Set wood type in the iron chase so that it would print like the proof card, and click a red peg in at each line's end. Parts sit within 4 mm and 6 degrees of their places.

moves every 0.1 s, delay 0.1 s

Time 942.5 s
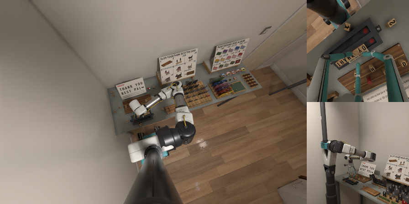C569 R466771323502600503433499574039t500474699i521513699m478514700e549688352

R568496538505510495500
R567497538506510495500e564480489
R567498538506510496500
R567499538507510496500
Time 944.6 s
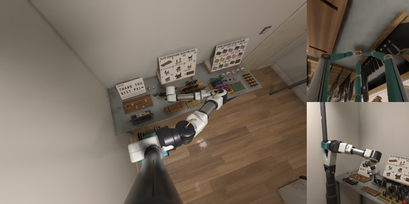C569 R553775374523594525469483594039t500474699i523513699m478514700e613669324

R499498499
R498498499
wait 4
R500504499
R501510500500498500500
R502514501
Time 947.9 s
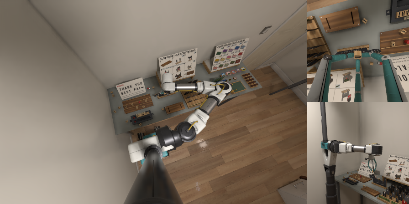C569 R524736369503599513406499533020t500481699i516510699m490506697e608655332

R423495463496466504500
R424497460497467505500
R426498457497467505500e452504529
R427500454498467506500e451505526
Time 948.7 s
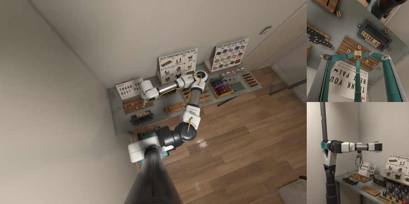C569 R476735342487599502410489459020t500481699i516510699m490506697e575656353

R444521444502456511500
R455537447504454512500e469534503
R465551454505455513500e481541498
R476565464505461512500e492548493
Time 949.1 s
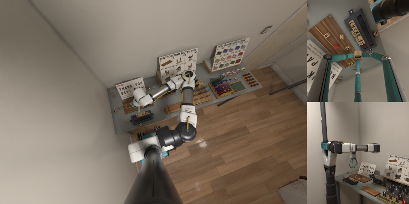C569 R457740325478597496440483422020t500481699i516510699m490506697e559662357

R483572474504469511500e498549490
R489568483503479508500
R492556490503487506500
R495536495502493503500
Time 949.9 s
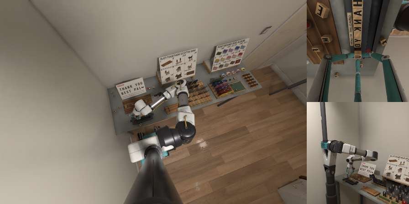C569 R448771314467594489483483403020t500481699i516510699m490506697e555684353

hold
Rt500504500i495493498
R499500498
R500505498500501500500
R500510499
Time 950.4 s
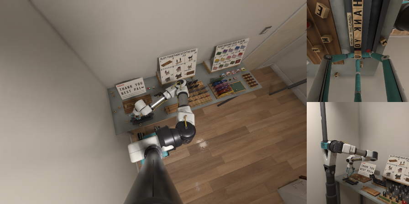C569 R448772314467594489483483403020t500481699i516509699m490506697e555684353

R500512499500501500500
R500510499
R500509498
R500509499
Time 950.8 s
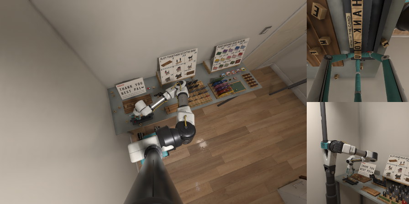C569 R448775314467594489482482403020t500480700i516509699m490506697e555686352

R501508500
R501507500
R503505500
R503503499
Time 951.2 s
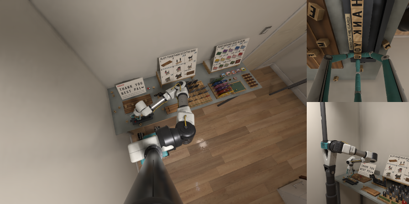C569 R449778314467594489482482403020t500480700i516509699m490506697e556688351

R503501499
hold
hold
hold
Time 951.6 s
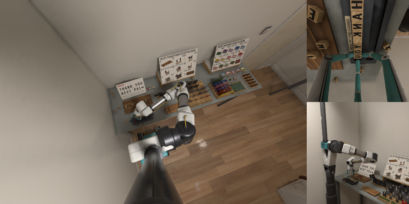C569 R450778314467594489482483403020t500480700i516509699m490506697e557688351

R499499498t500503499i497496499
Rt500501500i499499500
R498498498t500499500i501500500
R499497499t500499500i501501500m499501500
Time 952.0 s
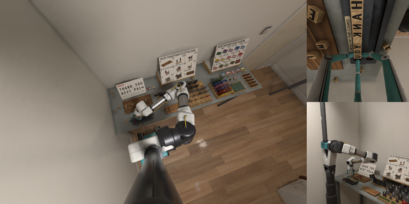C569 R450778314467594489482483403021t500480700i516509699m490506697e557688351

R502489500500500499500t500498500i502501500m498501500
R505479501501501497500t500498500i502501500m497502500
R505465502504501489500t500495500i505503500m492504501
R502456501506500481500m491505502
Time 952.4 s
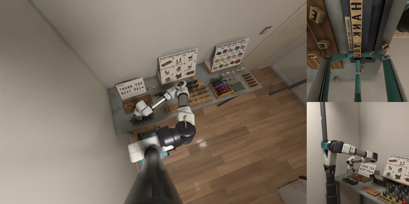C569 R450776314468594489481483403025t500478700i518511699m488507697e557686352

R495459500507499477500m492504502
R488467499507499477500m495503501
R483481499506500481500
R481491499504500487500
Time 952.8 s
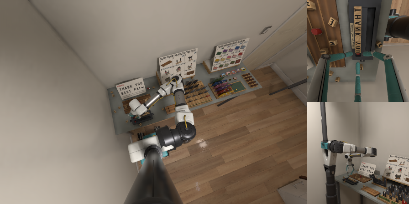C569 R451765315485599495479492403038t500473700i522513699m479512699e540674356

R486497499
R492499499501500497500
hold
hold
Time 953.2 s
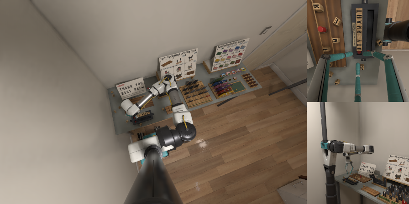C569 R448762316499600499478499402040t500473700i522513699m478513699e529670356

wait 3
R500500499
hold
hold
B500499503
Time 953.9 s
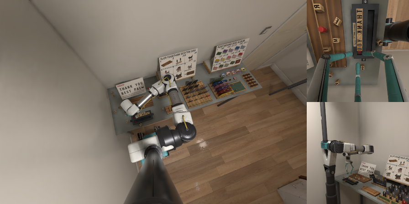C569 R448762316499600499478499402040t500473700i522513699m478513699e528670356

B499495513
B497489528
B496483543
B495478555
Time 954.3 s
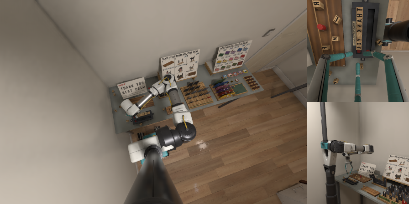C569 R449762316500600499478499402040t500473700i522513699m478513699e530670357

B495474565
B494471571
B494470575
B494471575
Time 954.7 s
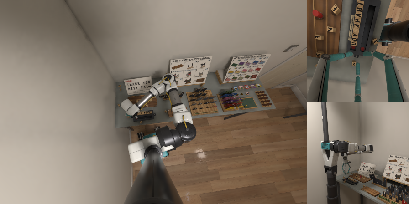C569 R449762316500600499478499402040t500473700i522513699m478513699e530670357

B495472572
B495475565
B496478555
B496483543
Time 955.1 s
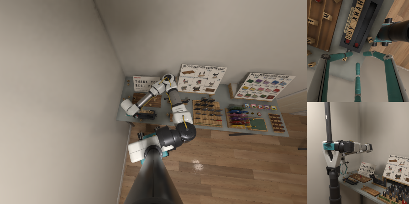C569 R448762316499600499478499402040t500473700i522513699m478513699e528670356

B497489529
B499495514
hold
hold
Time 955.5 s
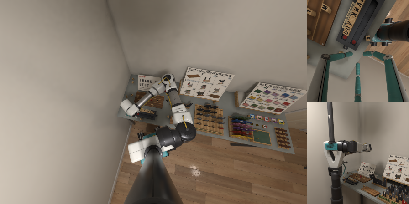C569 R446762316499600499478499402040t500473700i522513699m478513699e526670356

hold
R500499499
hold
hold
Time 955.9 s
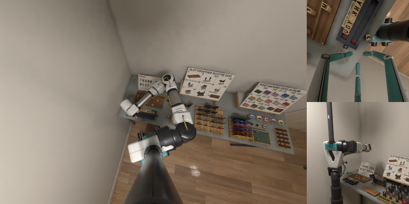C569 R447762316499600499478499402040t500473700i522513699m478513699e528670356

hold
hold
hold
R496494507502506502500
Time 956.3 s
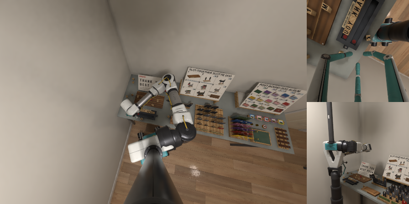C569 R448762316499600499478499402040t500473700i522513699m478513699e528670356

R491489517504512505500
R484487531506517507500
R480489541506519508500
R477492549506519508500
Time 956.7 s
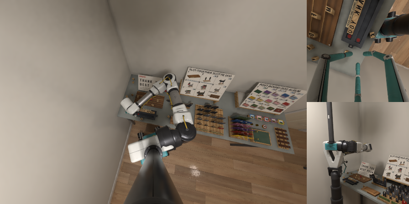C569 R444760323494600504466502406040t500473700i522513699m478513699e530670357

R477494553505518508500
R477495555505517508500
R479496555504516508500
R481498556504514507500e504502500
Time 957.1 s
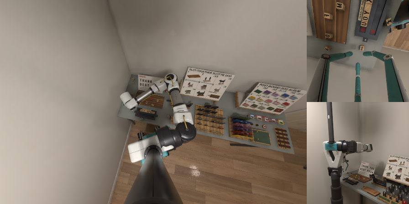C569 R437758340487599511448503415040t500473700i522513699m478513699e532670357

R483498557503513507500e504502500
R485499558503513507500e505502500
R487499558503512507500e505502500
R491499559503511507500
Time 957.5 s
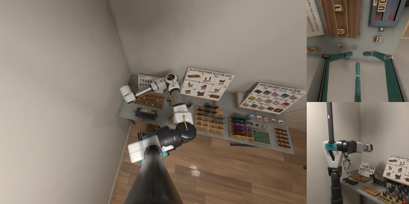C569 R431757359482597516435501424040t500473700i522513699m478513699e533671357

R494499559503510506500
R497499560502510506500
R500500560502509505500
R503501560502507505500
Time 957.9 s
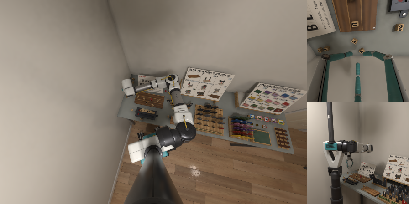C569 R429757379478595520427498432040t500473700i522513699m478513699e534671357

R505503559502506504500
R507505559501505504500e498501500
R509507559501505503500
R511509559501504503500
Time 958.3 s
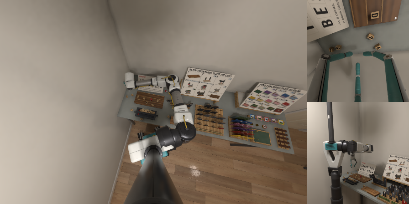C569 R430759399475594523423495437040t500473700i522513699m478513699e535673356

R513513557501503502500
R513520553501502502500
R511527546
R507531533
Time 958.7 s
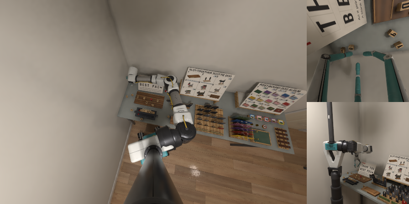C569 R434764417474594524421493439040t500473700i522513699m478513699e532674355

R504532519501501500500
R501523508
hold
hold
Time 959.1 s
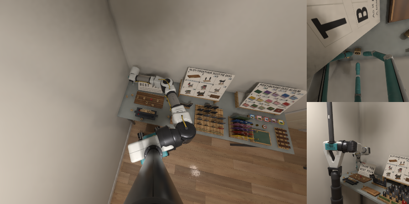C569 R436773424473593524420493440040t500473700i522513699m478513699e526680353

R500500499
hold
hold
R497506500
R494513502500501500500
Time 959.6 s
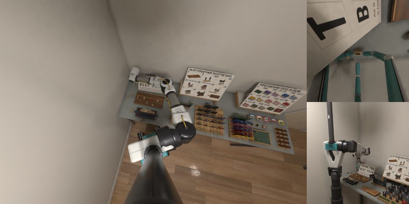C569 R436774425474593524420493440040t500473700i522513699m478513699e525681353

R493517503
R493516503t500504499i498499500m502499500
R496512502t500509499i493496500m506496500
R497508500501500500500t500511500i490494500m510494500
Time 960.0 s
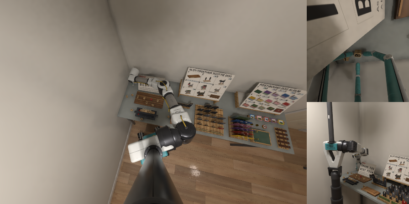C569 R434779426474593524420493441037t500476699i522513699m478512699e520684351

Rt500503499i496497499m504498499
R499501499t500503498i495496497m505498498
Rt500507498i493493497m506497498
hold
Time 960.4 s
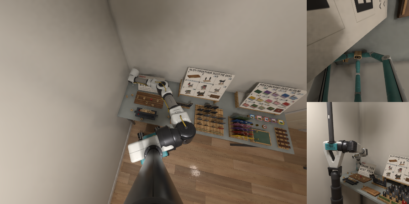C569 R433781426474593525420493441023t500481698i516510699m486508698e518685350

Ri494494499
Ri495493498m501499500
Ri495492498
hold
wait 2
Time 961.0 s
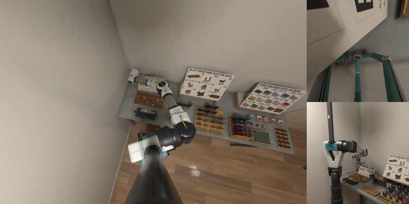C569 R433781427474593525420493441019t500482699i515511699m491505697e518685350

R500498498
hold
hold
hold
R500487498500501500500i496491498
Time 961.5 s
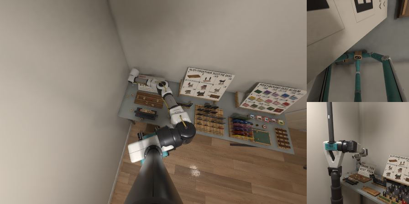C569 R433781426474593525420493441019t500482699i515511699m491505697e518685350

R501475498499503500500e506485507
R501465494498511499500
R501464485496519498500
R497467466495529497500
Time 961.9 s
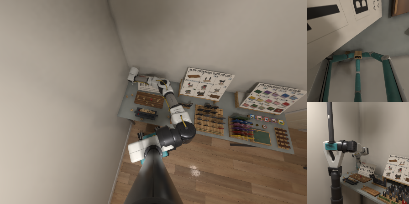C569 R434774426476594525416493446019t500482699i516510700m491505697e521682351

R493471447495536497500
R491479431496540497500e501491503
R491486423497542497500
R492492419498543498500
